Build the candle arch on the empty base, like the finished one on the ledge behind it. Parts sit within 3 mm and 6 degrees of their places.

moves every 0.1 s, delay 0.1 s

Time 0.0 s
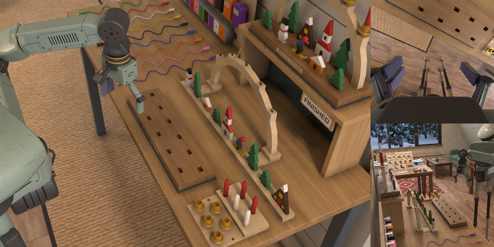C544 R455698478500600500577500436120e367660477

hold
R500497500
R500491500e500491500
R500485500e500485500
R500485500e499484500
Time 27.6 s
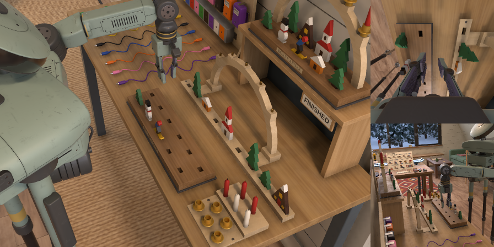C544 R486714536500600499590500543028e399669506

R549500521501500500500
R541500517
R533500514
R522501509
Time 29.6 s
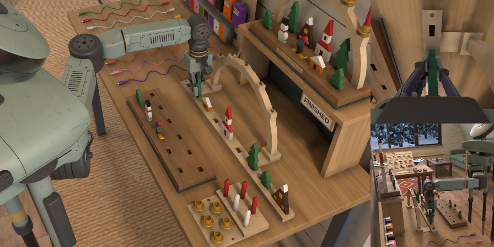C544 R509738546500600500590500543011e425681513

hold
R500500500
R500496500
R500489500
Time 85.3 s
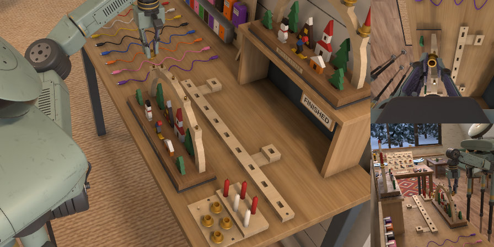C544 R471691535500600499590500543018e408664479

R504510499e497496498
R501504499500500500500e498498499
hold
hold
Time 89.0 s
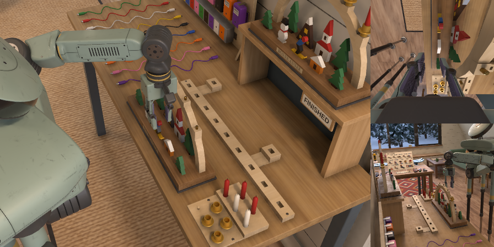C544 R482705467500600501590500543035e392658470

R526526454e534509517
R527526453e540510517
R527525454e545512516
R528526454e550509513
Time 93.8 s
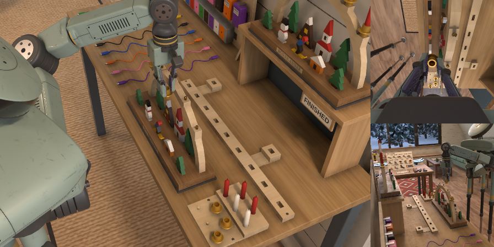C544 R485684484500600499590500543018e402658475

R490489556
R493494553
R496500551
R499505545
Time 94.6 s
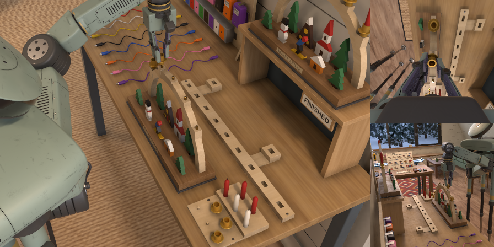C544 R480682518500600500590500544018e409659477

hold
hold
hold
R501502501
R501505501
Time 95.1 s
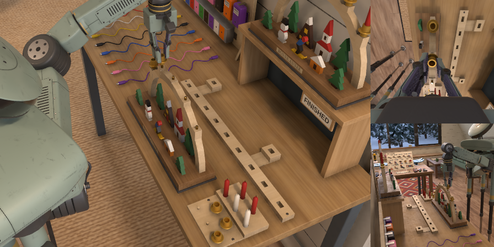C544 R480683518500600500590500544018e409660478

R500506501
R500506500
R500506500
R500506500
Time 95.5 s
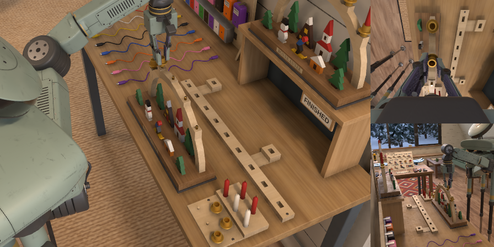C544 R480685518500600500590500544018e409661478

R500504500
hold
R500501500500501500500
hold
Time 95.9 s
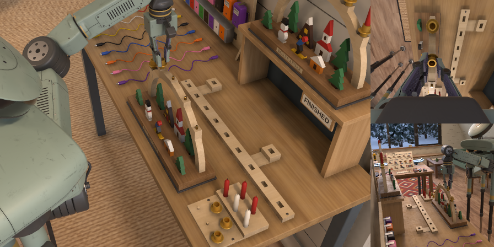C544 R480687519500600500590500544018e408662478

hold
R501500500500500500510
R500500500500500500508
hold
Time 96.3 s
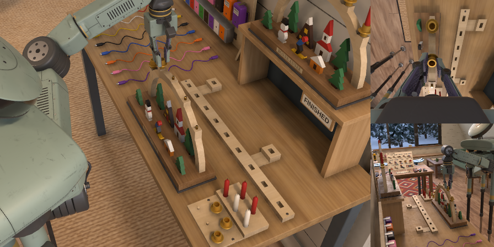C544 R480687519500600500590500543021e408662478

R500500500
R501500499500500500509
R504496491
R508491479
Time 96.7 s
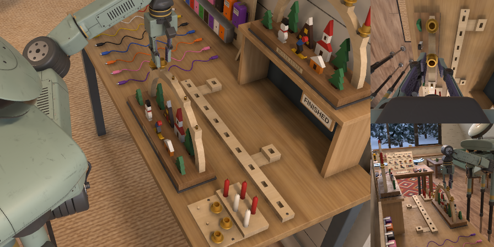C544 R481687518500600500590500543028e408662478

R514489467
R519492459
R523498453
R525502449
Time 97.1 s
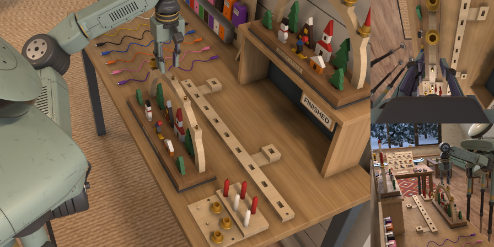C544 R487683504500600501590500543035e409659477

R525505449
R524508448
R524511447
R522514447
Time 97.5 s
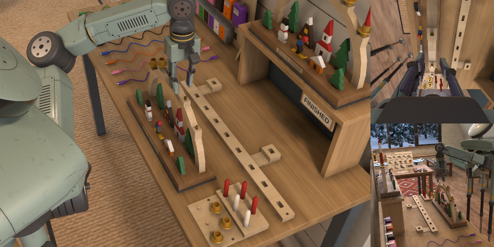C544 R497686483500600501590500543035e412657477

R520518448
R519522448
R517525449
R515526451e518497500
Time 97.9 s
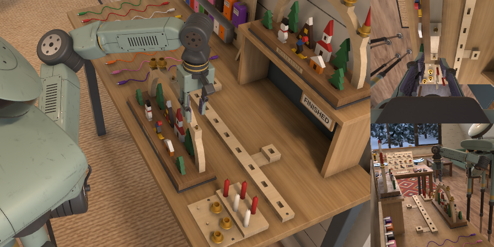C544 R505693462499600501590500543035e419656478

R513529451e521503502
R513530452e529515507
R513532452e531517508
R512533452
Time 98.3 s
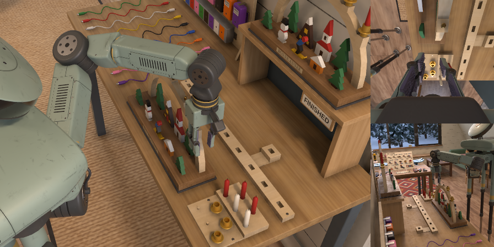C544 R511705442500600501590500543035e428657479

R511533453e537515503
R510533453e541521502
R511534454
R510534456
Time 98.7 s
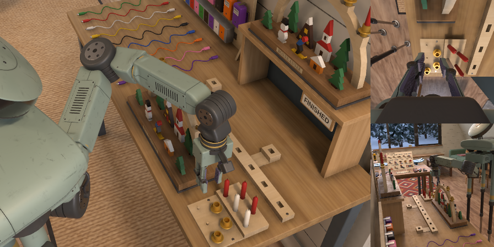C544 R515719422499600501590500543035e444663480

R509531458
R508529461
R507524468
R505519475
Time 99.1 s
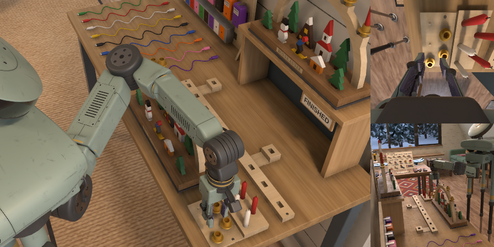C544 R519732406499600501590500543035e461665476

R503512484
R502505494
hold
hold
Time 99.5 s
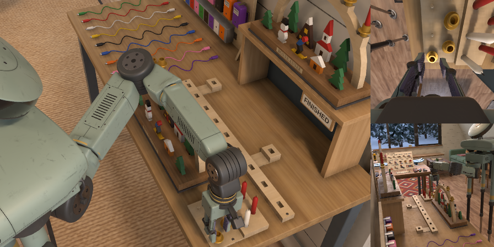C544 R521736400500600500590500543035e468667473

hold
hold
R499507500500500500492
R499513500
R500514499
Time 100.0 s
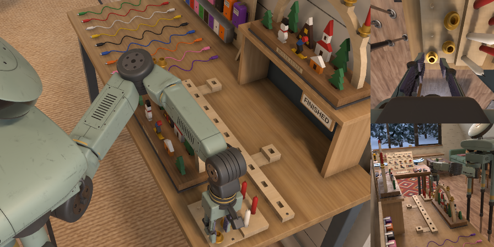C544 R520738400500600500590500543033e468667473

R500509500500500500469
R500505500
R500503500
hold
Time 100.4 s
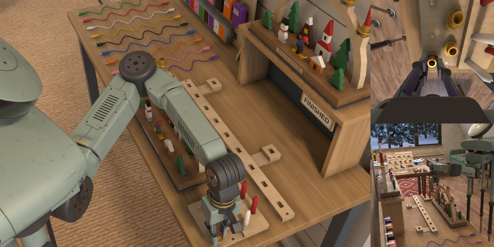C544 R520741400500600500590500543019e469669473

hold
hold
R500501500
R500496500
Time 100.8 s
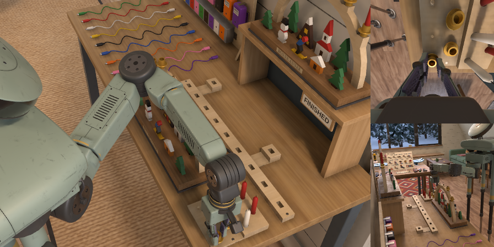C544 R520741400500600500590500543018e469669473

R500490500
R500482500
R500477503
R496470514
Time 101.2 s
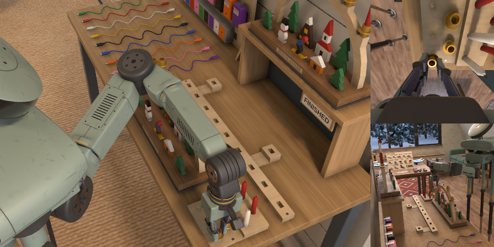C544 R520736400500600500590500543018e468667473

R492464528
R488461538
R487463542
R487464544
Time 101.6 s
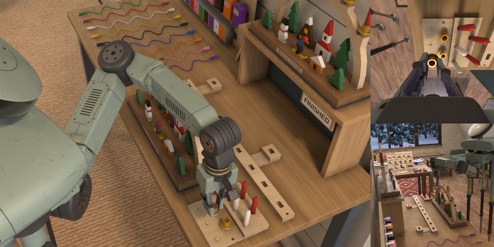C544 R517722412500600500590500543018e456663476

R487466546
R486466547
R486467547
R486467547
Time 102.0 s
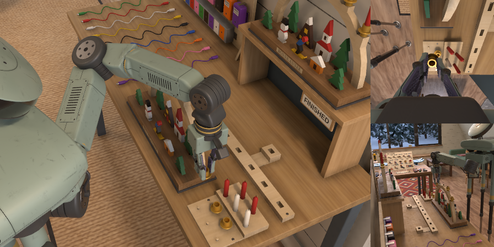C544 R511707430500600500590500543018e439662480

R486468548
R486468549
R486470548e473492497
R486471548e473485493
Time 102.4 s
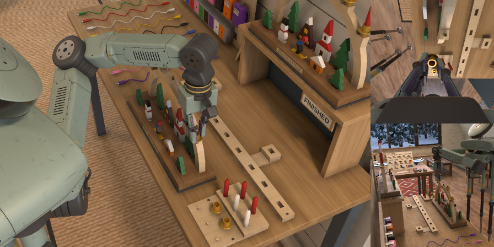C544 R505694449500600499590500543018e427663481

R485471550e476487493
R485474550
R485476551e484491494
R484480553e484486491
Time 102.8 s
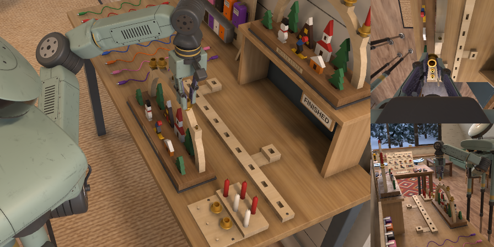C544 R499683470500600499590500543018e417659479

R483484553e488491493
R484491553e492500498
R485498550
R489505536
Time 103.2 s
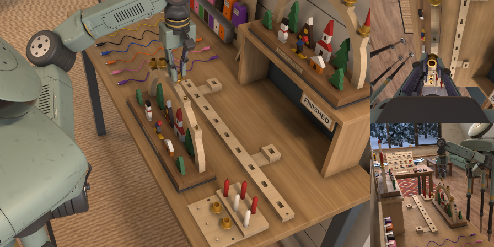C544 R492677491500600499590500543018e413656476

R494508521
R498507510
hold
hold
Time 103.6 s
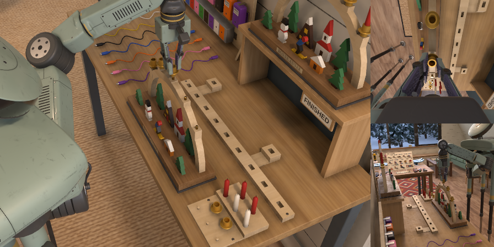C544 R489679499500600500590500543018e411658477

hold
R500501500
R500503500
R500506500
R501506499
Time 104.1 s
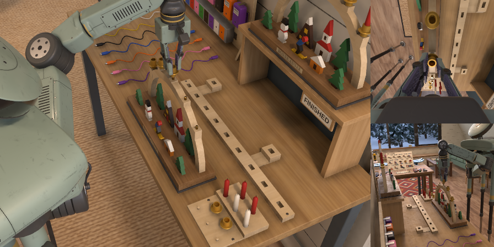C544 R489680499500600500590500543018e411658477

R500506499
R500506500
R500506500
hold
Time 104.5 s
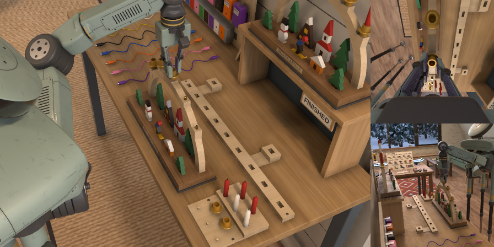C544 R490682499500600500590500543018e410659478

R500501500
hold
hold
R500500500500500500510
R500500500500500500508
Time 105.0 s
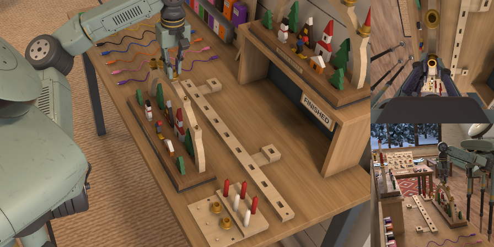C544 R490683499500600500590500543018e410660478

hold
hold
R502498496500500500509
R506494484
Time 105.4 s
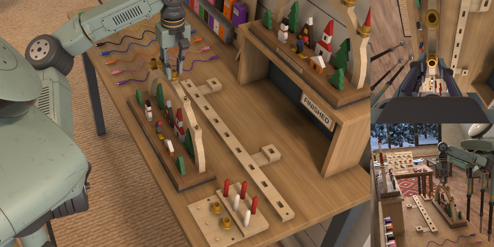C544 R490683499500600500590500543026e410660478

R512492471
R516498459
R518508453
R518516450
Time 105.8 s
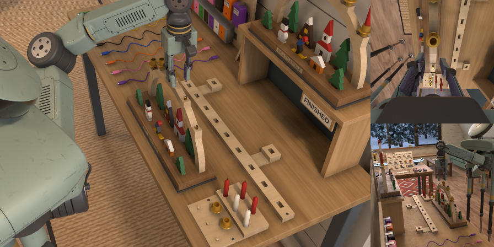C544 R494682489500600500590500543035e412658477

R518521448
R517525449
R517528451
R517530451
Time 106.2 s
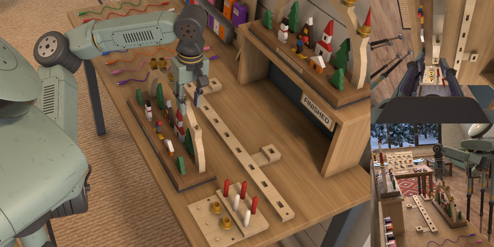C544 R502691466499600501590500543035e416657478

R516530453
R516532453
R516534454499500499500
R517536456e532513505
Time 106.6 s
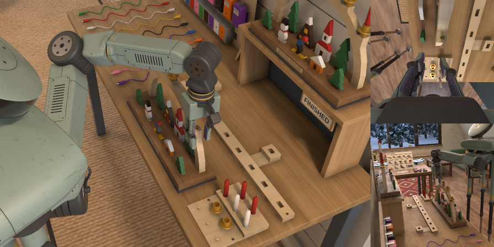C544 R509704446499600501590500543035e425658479

R517537457e538520506
R517539460
R517540464
R516541471
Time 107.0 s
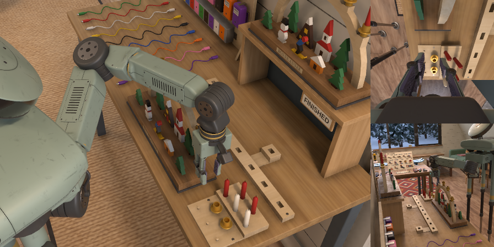C544 R515719429500600500590500543035e439663481

R514539480
R510533493
R505525501
R502513503
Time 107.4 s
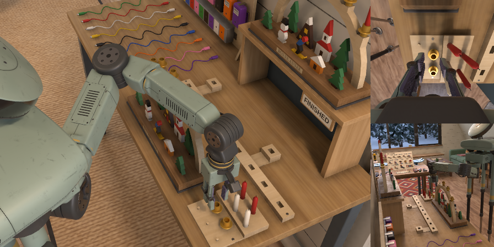C544 R521734423500600500590500543035e451668480

hold
hold
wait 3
R501500501
hold
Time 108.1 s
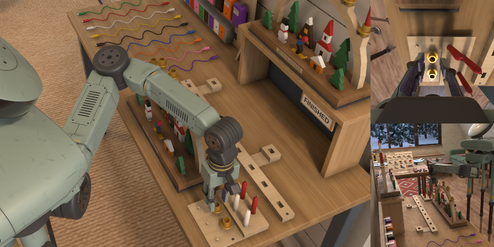C544 R521736423500600500590500543035e451670480

hold
hold
R499506500500500500492
R499513499
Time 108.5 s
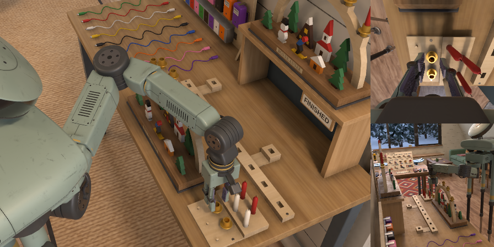C544 R521736424500600500590500543035e451670480

R500514499
R500510500500500500470
R500505500
hold
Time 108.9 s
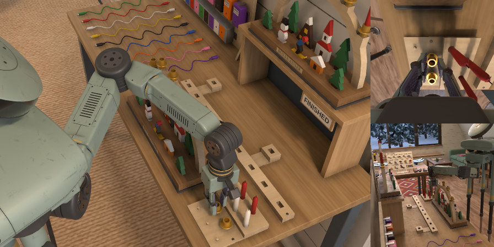C544 R521741423500600500590500543024e451672481

R500501500
hold
hold
R500500500
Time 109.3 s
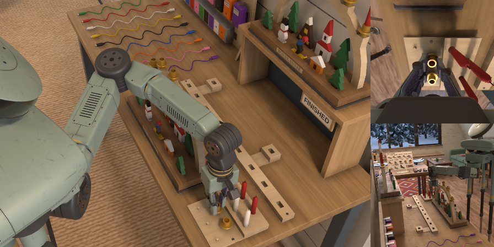C544 R521741423500600500590500543018e451672481

R500496500
R500490500
R500482500
R500477501
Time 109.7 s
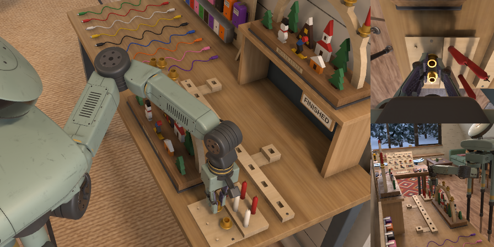C544 R521739423500600500590500543018e451671481

R498470503
R496464507
R492460514
R490457521
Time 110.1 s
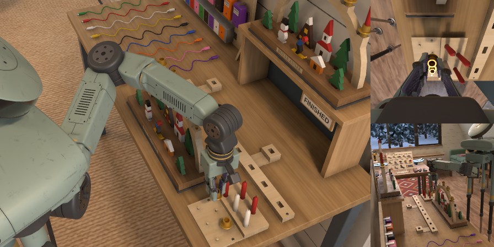C544 R520726425501600500590500543018e448666480

R488456529
R487456533
R486457536
R486458538
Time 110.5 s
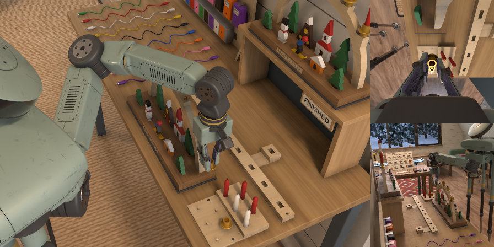C544 R515707437501600499590500543018e437661480

R485461541
R485463542
R485465544
R485468544
